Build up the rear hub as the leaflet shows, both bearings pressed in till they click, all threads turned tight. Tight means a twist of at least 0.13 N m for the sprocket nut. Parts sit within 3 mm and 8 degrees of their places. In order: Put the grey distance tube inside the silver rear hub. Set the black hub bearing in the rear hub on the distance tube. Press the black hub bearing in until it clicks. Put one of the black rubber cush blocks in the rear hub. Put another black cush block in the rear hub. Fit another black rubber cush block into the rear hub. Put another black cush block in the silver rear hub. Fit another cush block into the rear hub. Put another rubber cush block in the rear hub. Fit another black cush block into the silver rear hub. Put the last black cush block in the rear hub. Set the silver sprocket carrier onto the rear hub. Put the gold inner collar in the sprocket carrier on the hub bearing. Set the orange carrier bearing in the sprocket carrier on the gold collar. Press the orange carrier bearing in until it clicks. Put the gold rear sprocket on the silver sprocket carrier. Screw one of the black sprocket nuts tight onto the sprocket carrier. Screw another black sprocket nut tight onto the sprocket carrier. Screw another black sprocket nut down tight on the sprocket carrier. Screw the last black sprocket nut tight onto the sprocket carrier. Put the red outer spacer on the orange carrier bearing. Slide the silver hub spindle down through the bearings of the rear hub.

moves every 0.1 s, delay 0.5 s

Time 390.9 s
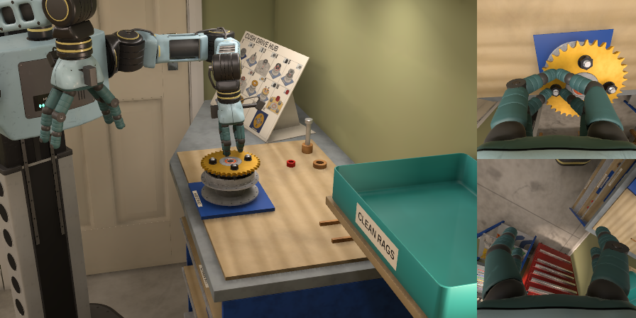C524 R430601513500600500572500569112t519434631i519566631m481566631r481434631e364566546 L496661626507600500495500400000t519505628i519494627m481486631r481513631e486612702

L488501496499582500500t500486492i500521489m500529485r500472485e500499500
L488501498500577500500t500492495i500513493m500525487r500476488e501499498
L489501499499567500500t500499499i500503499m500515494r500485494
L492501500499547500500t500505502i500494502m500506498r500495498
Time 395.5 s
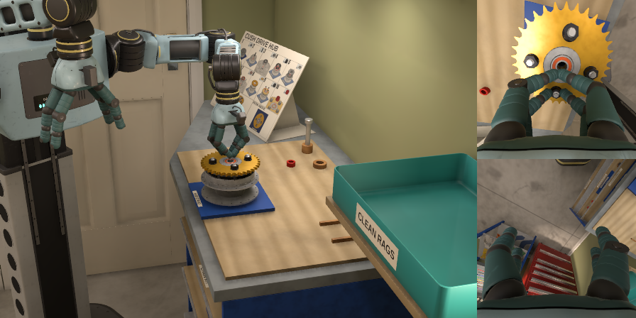C524 R430601512500600500572500569112t519434631i519566631m481566631r481434631e364566546 L494661622503600493409500459000t519508628i519495627m481486630r481513631e486612702

L498501501499504499500t500481488i500528478m500541470r500459470
L497501500499512499500t500487493i500520486m500534479r500466478e500497500
L496501500500520500500t500493497i500512493m500527486r500473486
L495501500500526500500t500499500i500504498m500518492r500482492
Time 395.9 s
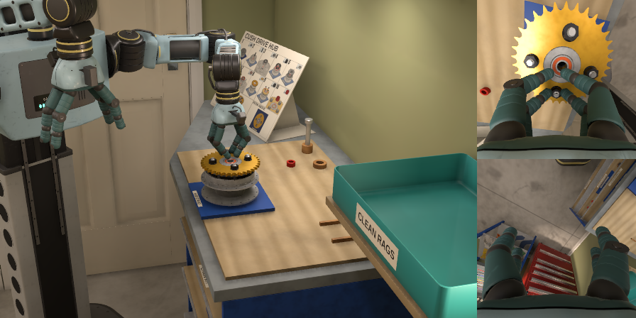C524 R430602512500600500572500569112t519434631i519566631m481566631r481434631e364566546 L494661622503600494409500459000t519507627i519496625m481486630r481513630e486612702

L495501500500524500500t500505502i500494502m500509497r500491497
L496501500500517500500t500509503i500489504m500503499r500496499
Lm500504499r500496499
Lt500494498i500509496m500519492r500481492
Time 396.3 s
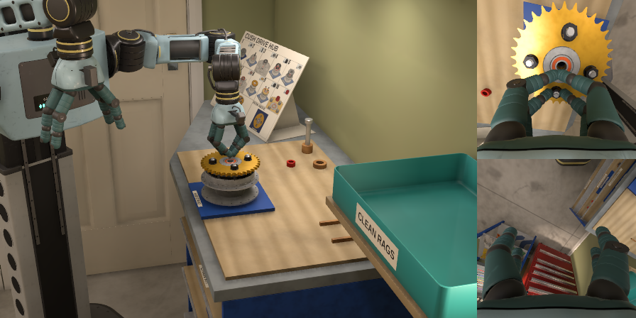C524 R430601512500600500572500569112t519434631i519566631m481566631r481434631e363566546 L494661622503600493406500465000t519507626i519497625m481487630r481513630e486612702

Lt500479488i500529481m500535478r500465478
Lt500472483i500537471m500543467r500457467
Lt500481488i500527479m500541470r500459470
Lt500487493i500518487m500534478r500466478
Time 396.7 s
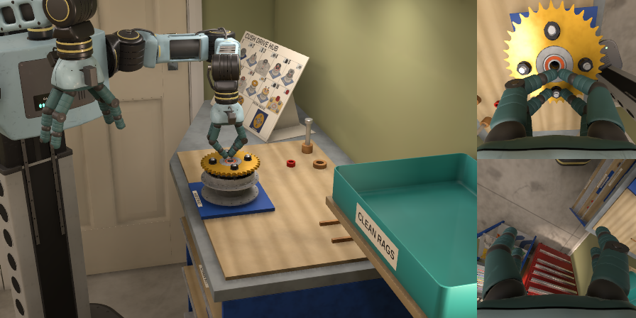C524 R430601512500600500572500569112t519434631i519566631m481566631r481434631e363566546 L493661622501600493401500487006t519513629i519490628m481485631r481514631e486612702

Lt500493497i500510494m500527486r500474486
Lt500499500i500502499m500518492r500482492
Lt500506502i500493503m500509497r500491497
L498501501499506500500t500509504i500488505m500504499r500497499
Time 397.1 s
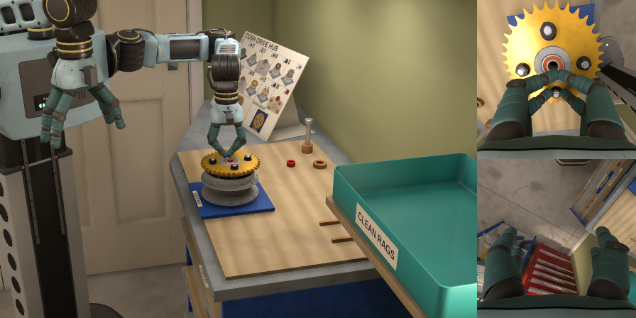C524 R430601512500600500572500569112t519434631i519566631m481566631r481434631e363566546 L493661622501600493401500489000t519507626i519498624m481486630r481513630e486612702

L497501501499514500500t500508503
L496501501499521500500t500491496i500511494m500523489r500478489
L495501501500525500500t500476486i500531478m500538475r500462475
L496501501500522500500t500472482i500537470m500543467r500457466
L497501501500515500500t500481487i500528477r500458467
Lt500487492i500520486m500536476r500464476
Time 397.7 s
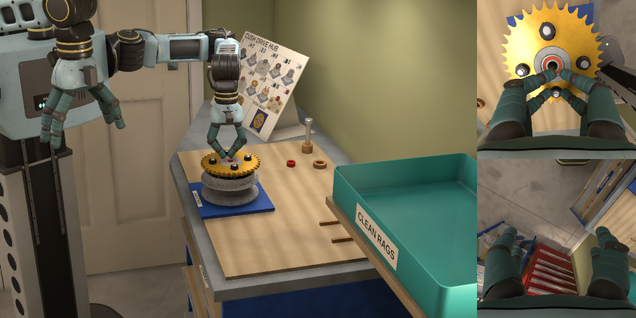C524 R430601512500600500572500569112t519434631i519566631m481566631r481434631e363566546 L492661622501600493400500494011t519515630i519488628m481485631r481514631e486612702

Lt500493496i500512492m500529483r500471483
Lt500499499i500504498m500521490r500479490
Lt500505502i500495502m500511495r500488495
Lt500509504i500487506m500503499r500496499
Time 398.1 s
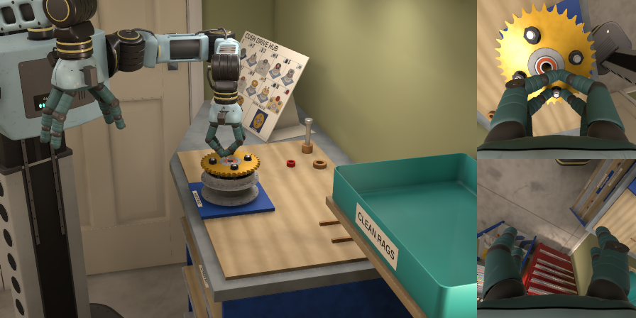C524 R430602512500600500572500569112t519434631i519566631m481566631r481434631e363566546 L491661622499600493401500516000t519507626i519497623m481487630r481513630e486612702

hold
Lt500499501i500499501m500512496r500488496
Lt500483492i500522487m500529484r500471484
L498501501500504500500t500472483i500537472m500542469r500458469
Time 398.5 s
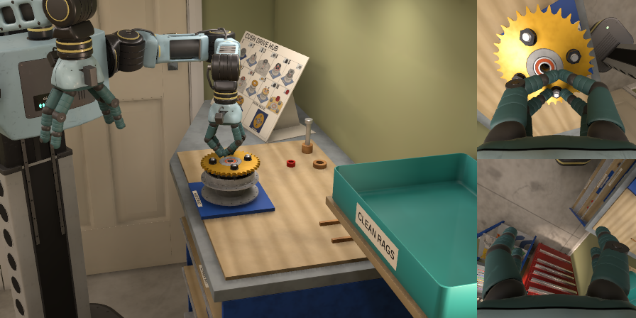C524 R430601512500600500572500569112t519434631i519566631m481566631r481434631e363566546 L491661622499600493402500519000t519510627i519495624m481486630r481514630e486612702

L497501501500516500500t500476484i500533474m500542467r500457467
L495501502500526500500t500483489i500524482m500539472r500460471
L495501502499524500500t500489494i500516490m500532480r500467480
L497501502499516500500t500495498i500508496m500525487r500475487
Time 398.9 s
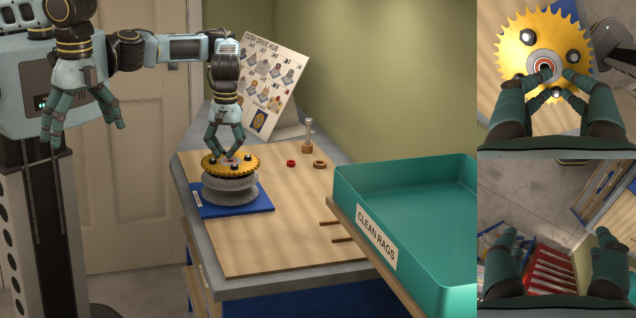C524 R430601512500600500572500569112t519434631i519566631m481566631r481434631e363566546 L491661622499600493402500519001t519510628i519493626m481486630r481514631e486612702

Lt500501501i500500501m500516493r500483493
Lt500507503i500491504m500507498r500493498
L499501501500502500500t500509504i500488505m500503499r500496499
Lt500507503m500504499
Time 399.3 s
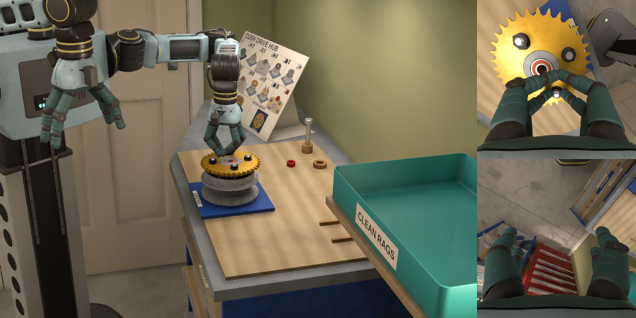C524 R430601512500600500572500569112t519434631i519566631m481566631r481434631e363566546 L490661622497600493407500537000t519507626i519497623m481487630r481513630e486612702

Lt500490495i500512493m500523489r500477489
Lt500476486i500532478m500538475r500462475
Lt500472482i500537471m500543467r500457466
Lt500482488i500526480m500541469r500459469
